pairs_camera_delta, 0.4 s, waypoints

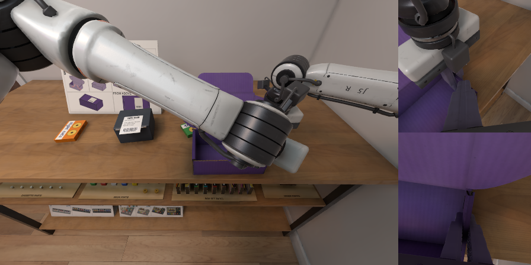R 194 62 503, 0 73 68, 100 -1 1, 8. L 179 40 405, 45 15 88, 77 43 -46, 0. Base. Head 6 43. Camera 417, 0 -73 -68

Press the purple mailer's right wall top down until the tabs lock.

R: position x=+0 y=+0 z=+0 grip=-8 | L: position x=+6 y=+0 z=+7 rotation rx=+0.0 ry=+0.0 rz=-0.3 | base forward=+0 left=+0 turn_left=+0.0
